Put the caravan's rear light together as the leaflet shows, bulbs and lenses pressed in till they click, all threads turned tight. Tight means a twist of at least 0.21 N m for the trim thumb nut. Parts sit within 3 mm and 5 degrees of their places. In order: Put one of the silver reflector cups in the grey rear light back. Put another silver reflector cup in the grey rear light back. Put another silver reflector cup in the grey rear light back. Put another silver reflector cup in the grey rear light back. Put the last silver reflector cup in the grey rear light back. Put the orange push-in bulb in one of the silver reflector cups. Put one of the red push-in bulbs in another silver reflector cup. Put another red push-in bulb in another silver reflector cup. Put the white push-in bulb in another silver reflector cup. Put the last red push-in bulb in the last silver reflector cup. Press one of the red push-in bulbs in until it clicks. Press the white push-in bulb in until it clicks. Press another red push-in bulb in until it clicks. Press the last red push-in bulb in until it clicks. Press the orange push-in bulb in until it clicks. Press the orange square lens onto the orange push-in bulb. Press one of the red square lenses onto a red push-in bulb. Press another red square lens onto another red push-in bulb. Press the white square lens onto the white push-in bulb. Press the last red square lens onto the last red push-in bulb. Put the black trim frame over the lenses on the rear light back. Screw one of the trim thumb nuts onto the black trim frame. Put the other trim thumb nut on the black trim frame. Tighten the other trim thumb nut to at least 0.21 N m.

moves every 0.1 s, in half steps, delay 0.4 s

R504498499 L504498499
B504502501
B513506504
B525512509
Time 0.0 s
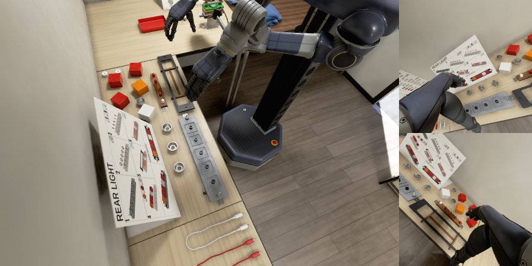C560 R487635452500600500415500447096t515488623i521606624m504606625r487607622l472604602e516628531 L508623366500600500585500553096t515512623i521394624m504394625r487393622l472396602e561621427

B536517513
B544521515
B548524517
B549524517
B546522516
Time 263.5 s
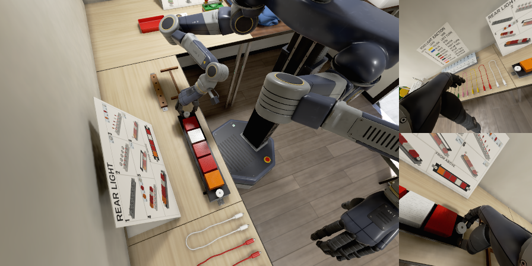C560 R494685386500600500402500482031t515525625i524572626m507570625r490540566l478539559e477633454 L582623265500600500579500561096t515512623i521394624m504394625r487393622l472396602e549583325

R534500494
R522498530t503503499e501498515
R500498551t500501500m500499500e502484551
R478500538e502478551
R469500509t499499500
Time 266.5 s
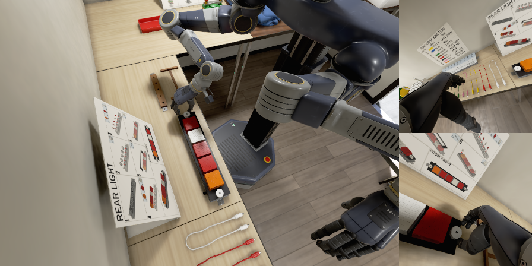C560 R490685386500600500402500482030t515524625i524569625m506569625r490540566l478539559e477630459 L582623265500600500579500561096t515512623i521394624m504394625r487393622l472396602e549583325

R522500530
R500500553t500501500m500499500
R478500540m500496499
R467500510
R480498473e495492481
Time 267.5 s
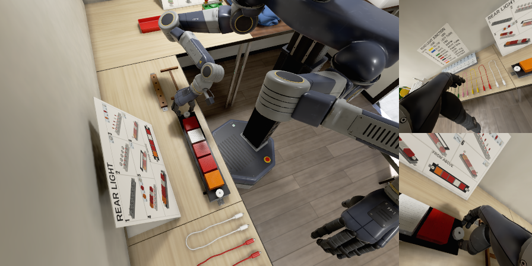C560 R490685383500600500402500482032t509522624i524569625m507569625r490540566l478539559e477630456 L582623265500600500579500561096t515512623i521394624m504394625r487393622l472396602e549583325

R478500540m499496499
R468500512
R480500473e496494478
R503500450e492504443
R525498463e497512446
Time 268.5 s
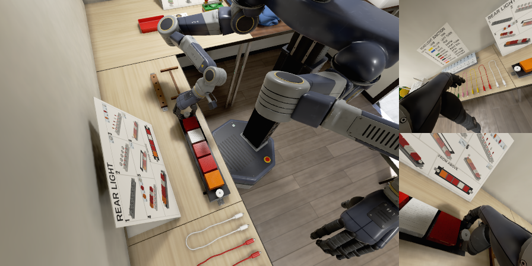C560 R493685380500600500402500482031t514523625i524569625m506569625r490540566l479539559e476631450 L582623265500600500579500561096t515512623i521394624m504394625r487393622l472396602e549583325

R489500483
R514502469500496500500t500504500i500496500m500496500
R517502477500468500500i500496500m500495500
R506498493501442502500t500500499i500496500m500495500e496452548
R501498504501456502500t500498500i500496500m500495500e496456546
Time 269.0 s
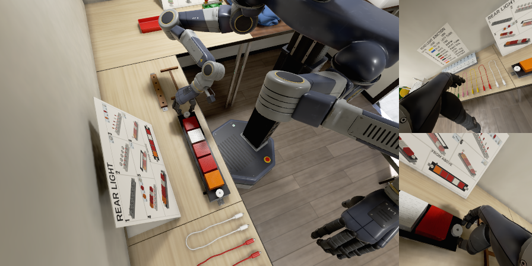C560 R491685386500600500402500482030t515524624i524569625m506570625r490540566l478539559e477629457 L582623265500600500579500561096t515512623i521394624m504394625r487393622l472396602e549583325

Ri500496500m500495500
Rt500505499i500498499m500498499
R503500501500502500500t501519495i498492497m500492496r500501498l500500498
R503500501500520500500t503531489i498487495m499487493r500500497
R503498501500538500500t504533487i498485495m499485493r500500497l501500497
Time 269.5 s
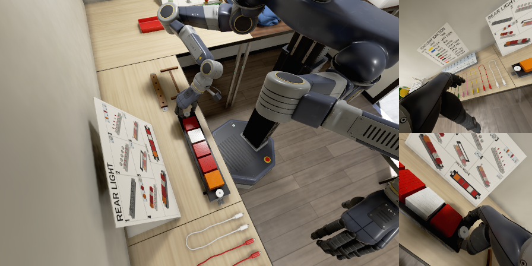C560 R493685382499600500411500454024t515524624i524564625m506564626r490540566l479539559e476624460 L582623265500600500579500561096t515512623i521394624m504394625r487393622l472396602e549583325

R501498502500544500500t504533487i498484494m499483492r500500497e502536452
R501498502500546500500r500500497l501501498
R501498504500548500500t507532487i497486495m499482492r500500497l501501498
R501498504500548500500t509533487r500500497l500500498e503518450
R501498504500546500500t510533487m499481491l500500498e495492446
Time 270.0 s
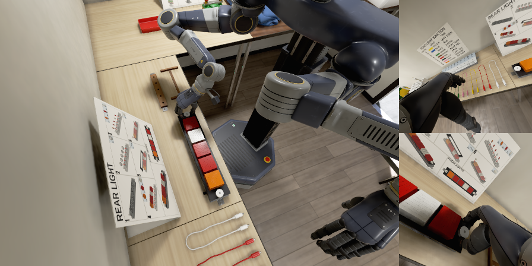C560 R493685382500600500404500471019t513528624i524561624m506563625r490540563l479539557e476628456 L582623265500600500579500561096t515512623i521394624m504394625r487393622l472396602e549583325

R501498504500546500500t511532487r500501498l500500498e494484449
R501498504500548500500e495480451
R501498504500544500500t513532487i496486494r499501498l500501498e493468453
R501498504500528500500
Re498488490
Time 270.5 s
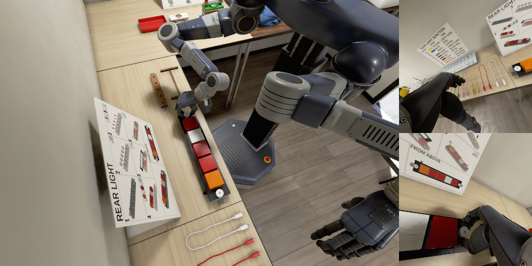C560 R493685382500600500401500510018t510529623i525560624m506563625r490540559l479540554e477633443 L582623265500600500579500561096t515512623i521394624m504394625r487393622l472396602e549583325

R501498504t514532487r500502499l500501499
hold
R501498504500498500500t512525491i497489496m500485493r500501500
R501498504502490499500t504509498i499496499m500495498r500499500l500499500e492478503
R501498504500482500500t500499500i500501500m500501500e490460502
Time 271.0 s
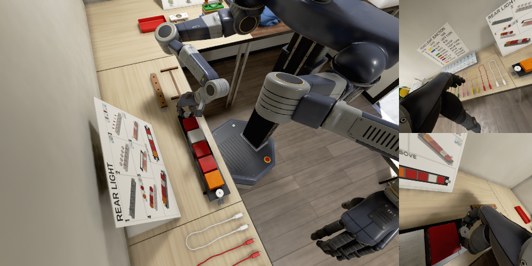C560 R493685381500600500408500539017t509529623i525560624m506563625r490541556l478541551e475628434 L582623265500600500579500561096t515512623i521394624m504394625r487393622l472396602e549583325

R501498504500486500500t500498500i500502500m499502500r500499500
R501498502499488498500t506508500i497499500m500497499r500499510l501498509e496480506
R501500502499460498500t507522495i496492498m500490496r500499508l501498507e492446514
R501500502500436500500t506523494i497490497m500489496r500501502l501500502e488426530
R501500502500452500500t503526492i498487496m500489496r500500497
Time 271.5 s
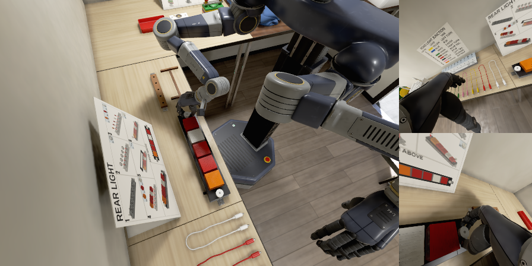C560 R493685382499600500405499531021t509527624i526562625m506565626r490542556l478541551e474624434 L582623265500600500579500561096t515512623i521394624m504394625r487393622l472396602e549583325

Rt500529489i498485495m500488495r500500497
R500500500500496500500t499532487i497484494m500487494r500500497l500501498
Rt499535485i497482493m500486493l500501498
Rt498536484i497481493m500485493r500501497l500501498
R501500502500502500500i497482493l500501498
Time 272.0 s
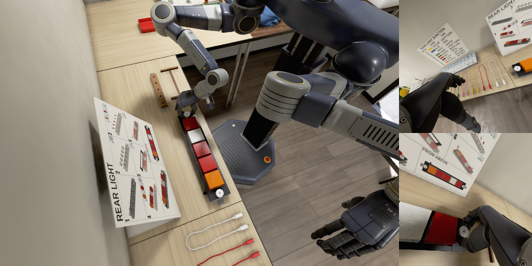C560 R493685382500600500400500498019t516528625i524563625m505563625r490541561l479540555e472612438 L582623265500600500579500561096t515512623i521394624m504394625r487393622l472396602e549584325

R501500502500516500500t497536484l500501498
R500500504500530500500r499501499
R500500506500536500500
R501500508501536502500t498534485i496484494r500501499e504506471
R503500508501538502500e502488465
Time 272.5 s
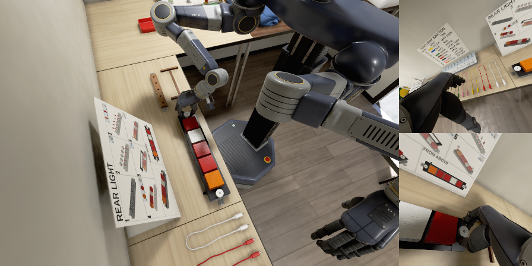C560 R493685382500600500400500500018t516529625i525563625m506563625r490542557l478542552e472612439 L582623265500600500579500561096t515512623i521394624m504394625r487393622l472396602e549584325

R503500509500536500500t500532487i496485495m500486494e503484469
R504500511502522499500e501490485
Rt504529488i496486495
Rt504528489i496487495
Rt504527490i496488496m499486494
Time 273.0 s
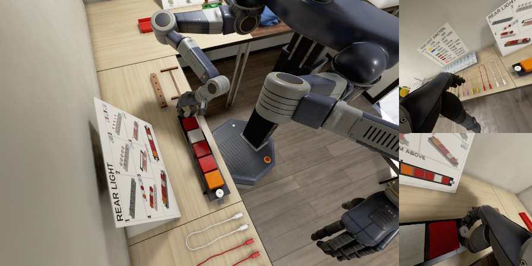C560 R493685382500600499406500533017t509530624i526562625m506564625r490543556l478542551e473615431 L582623264500600500579500561096t515512623i521394624m504394625r487393622l472396602e549583325

R502500512502498499500t503520493i497491497m499489496
R501500508502486499500t501507498i499497499m500496499
R500500504502476499500t500499500i500501500m500501500
R501498504500482500500t499499500i500502500m500502500
R501500504t499498500i500503500m500503500
Rt499497500i500504500m500504500
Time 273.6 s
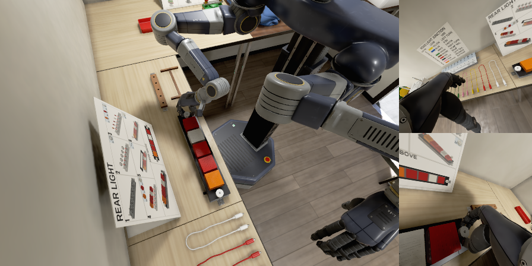C560 R493685382499600500407500538018t508530624i526561625m506565625r490543556l478542551e473614429 L582623264500600500579500561096t515512623i521394624m504394625r487393622l472396602e549583325

Rt503495500i499507500m500504500r500500503l501498502
Rt507506500i498496500m500494499r500497510l501497509
Ri498495500m500494500
Rt504506500i499494500m500495500
Rt502506499i499496499m500498499l500500501
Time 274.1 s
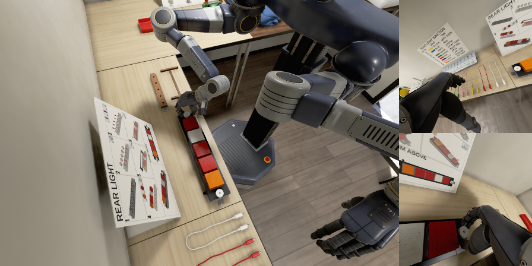C560 R493685382499600500404499528027t508525624i526566625m507569626r490543556l478542551e473612431 L582623265500600500579500561096t515512623i521394624m504394625r487393622l472396602e549583325

Rt503519494i498490497m499492496r500501498l500501498
Rt505532487i497484494m499486493r500500497l501500497
Rt505535485i497482493m499485493r500500497l501500497
Ri497481493m499484493r500500497l501500497
Rr500500497
Rr500500497l500500498
Rr500500497l500500498
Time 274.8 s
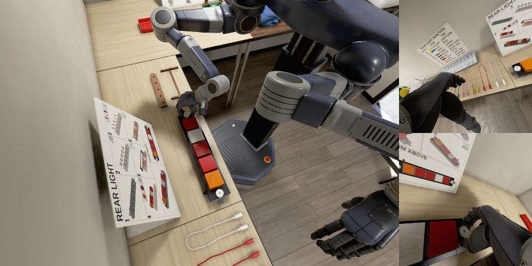C560 R493685382500600500404500528019t513529624i524564626m506564625r490540564l479539558e473612431 L582623265500600500579500561096t515512623i521394624m504394625r487393622l472396602e549583325

hold
Rr500501498l500501498
R500498504500506500500
R500498506500514500500
R501498508500516500500m501486494r499501499l500501499
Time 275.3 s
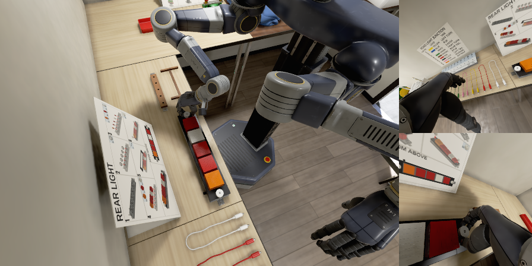C560 R493686382500600500404500528018t512530624i524563625m505563624r491540559l479539554e473612430 L582623265500600500579500561096t515512623i521394624m504394625r487393622l472396602e549583325

R502498510502516499500e499504498
Re500498496
R501498508500504500500r500501499l500501499
hold
hold
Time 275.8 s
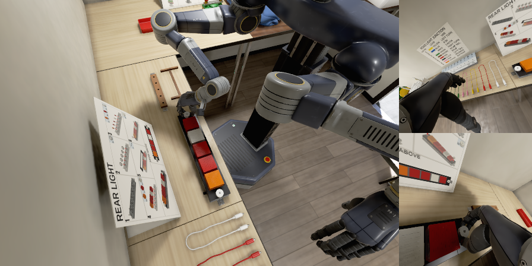C560 R493685382500600500407500536018t512530624i525563625m506562624r490541557l478541552e473614430 L582623264500600500579500561096t515512623i521394624m504394625r487393622l472396602e549583325

R502498510502504499500e501496497
R502498512502506499500e500488496
R502498512500506500500e502484493
R502498512500506500500t506533486m499488495r500501500e500486496
R502498512502504499500e500488496
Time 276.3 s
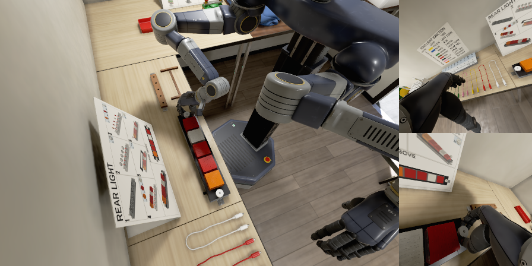C560 R493685382500600499408500539018t512530624i525564625m507562624r490542556l478542551e473614429 L582623265500600500579500561096t515512623i521394624m504394625r487393622l472396602e549583325

hold
hold
Rt505531487i496482493m498489495
Rt504524492i497487496m499492497
Rt501509498i499495499m500497499
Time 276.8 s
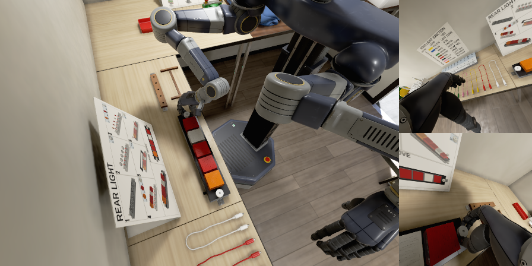C560 R493685382500600499410500543018t513530624i525563625m507562624r490543556l478542551e473611428 L582623264500600500579500561096t515512623i521394624m504394625r487393622l472396602e549583325

Rt500499500i500501500m501501500
Rt499498500i500502500m501503500
Rt499498499i500503499m500505500
Rt499497499i500504499m500505500
Rt500495500i499505500m500506501r500498503l500498503
Rt501496500r500498506l500499503
Rt502499500m499503500r500500505l501498506
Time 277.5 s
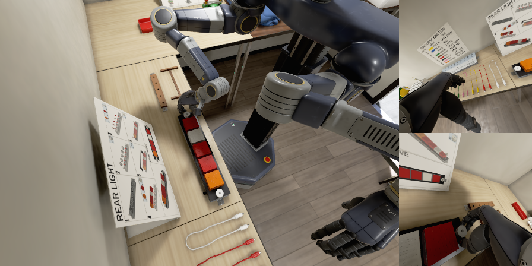C560 R494685384500600500410500544022t514527625i525565626m507562624r490543556l478542551e473610428 L582623265500600500579500561096t515512623i521394624m504394625r487393622l472396602e549583325

Rm499502500r500500502l501500503
Rr500500502l500500503
Rr500500502l500500502
Rr500500502
Rr500500502
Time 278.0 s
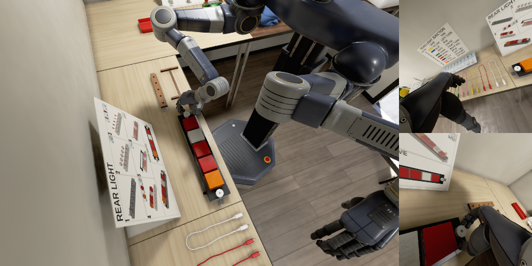C560 R493685384500600500410500544033t514522624i524571625m507570625r490541561l478540555e473610428 L582623265500600500579500561096t515512623i521394624m504394625r487393622l472396602e549583325

Rl500500501
hold
Rr500499501
Rl501499501
R500500494r500499501
R498500488500492500500
R498500490500456500500
R500498496498422501500t502499501e495454534
R511498502500440500500t502499501
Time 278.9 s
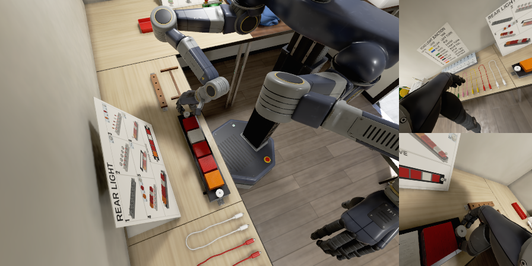C560 R493685384500600500410500544033t515522624i524571625m506571625r490540566l479539559e473610428 L582623265500600500579500561096t515512623i521394624m504394625r487393622l472396602e549583325

R520498503
R515500505
R509500507
R506500511i499498500
R504500511500500500500i499497500m500497500
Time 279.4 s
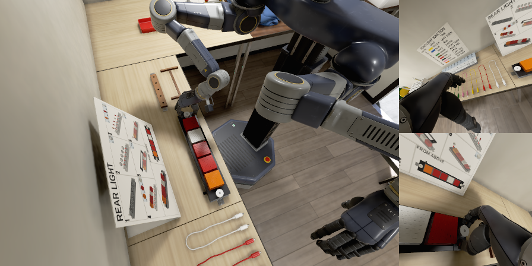C560 R494685382500600500400500505033t515522624i524571625m506571625r490540566l479539560e473604432 L582623265500600500579500561096t515512623i521394624m504394625r487393622l472396602e549584325

Ri499496499
R503500509i498495499m500496500
Ri498494499m500496499
Ri498493499
R505500507
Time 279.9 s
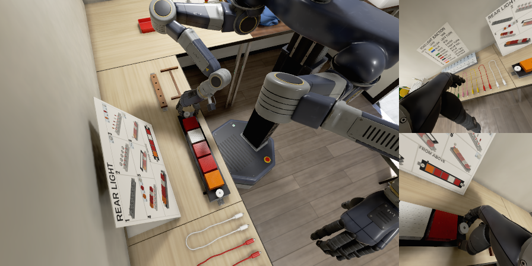C560 R496685383500600500400500504036t515522625i525574626m506573626r490540566l479539560e473604432 L582623265500600500579500561096t515512623i521394624m504394625r487393622l472396602e549583325

R509500507i497492499
R512500508
R514500510i497491498
R515500512i497489498
Ri497488497m499496498
Ri497486497
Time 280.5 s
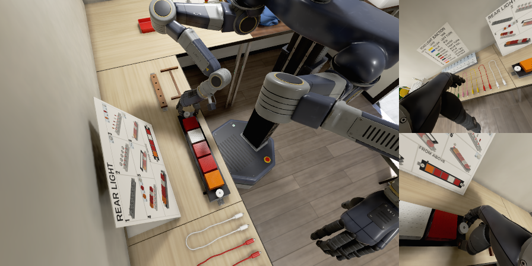C560 R496685383499600500400499503035t515522625i525575626m506572626r490540566l479539560e473604432 L582623265500600500579500561096t515512623i521394624m504394625r487393622l472396602e549583325

Ri497485497m500495498
Ri497483497
R508500510i496482496
R494500500i496481496
R480498492i496481495
R485480495i497484496m501499500e500482511
R496464500m501501501
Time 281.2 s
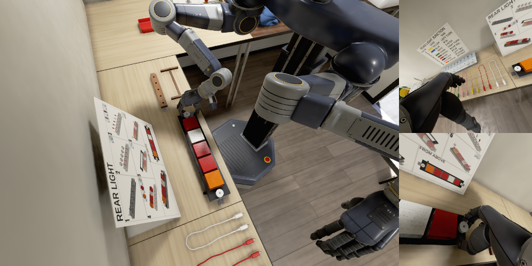C560 R496685383499600499400499503036t515522625i525577626m506571625r490540566l479539560e473605431 L582623265500600500579500561096t515512623i521394624m504394625r487393622l472396602e549583325

R503472501i499493498m500503501e500500511
Rt499500500i501504502e497526514
Rt499501499i502511503e497542514
R493488509500494500500t500492500i503519503m500509501
R487470522500482500500t500486500i502521502m500514501
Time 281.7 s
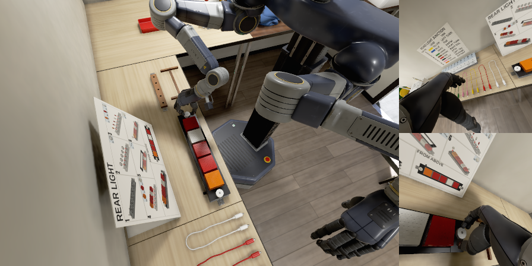C560 R493682382500600500400500504026t516522625i521559622m507568624r490540566l479539560e473601434 L582623265500600500579500561096t515512623i521394624m504394625r487393622l472396602e549583325

R481456530498474501500t500488500m500512500
R480452537498470501500i500507500
R478452538500468500500
R477456536500468500500
R481464528500474500500e533490595
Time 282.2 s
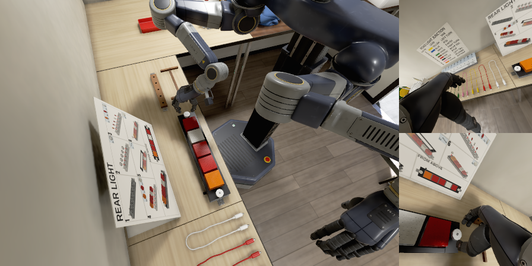C560 R492677384500600500400500498046t515516625i524577626m506578626r490540566l479539560e472604442 L582623265500600500579500561096t515512623i521394624m504394625r487393622l472396602e549583325

R487472522500480500500e528508577
R492482514500488500500
hold
hold
hold
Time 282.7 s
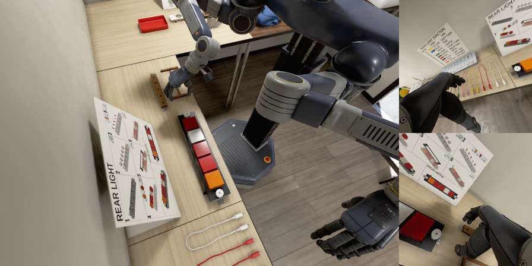C560 R485666393500600500405500470059t515510624i524584626m506584625r490540566l479539560e478593469 L582623265500600500579500561096t515512623i521394624m504394625r487393622l472396602e549583325

hold
hold
hold
hold
hold
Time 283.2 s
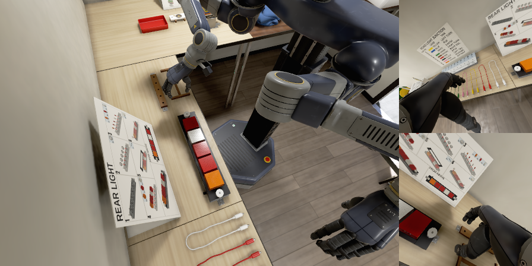C560 R484663394500600500406500465059t515510624i524584626m506584625r490540566l479539560e481593475 L582623265500600500579500561096t515512623i521394624m504394625r487393622l472396602e549583325

hold
hold
hold
hold
hold
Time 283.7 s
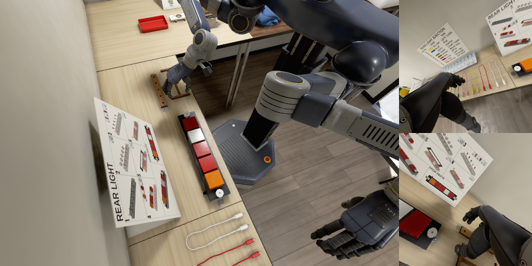C560 R484663395500600500406500465059t515510624i524584626m506584625r490540566l479539560e481593475 L582623265500600500579500561096t515512623i521394624m504394625r487393622l472396602e549583325

hold
hold
hold
hold
hold
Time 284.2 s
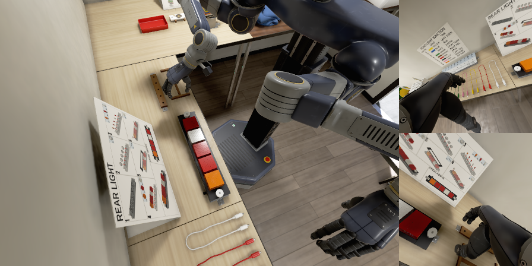C560 R484663395500600500406500465059t515510624i524584626m506584625r490540566l479539560e481593475 L582623265500600500579500561096t515512623i521394624m504394625r487393622l472396602e549583325

done
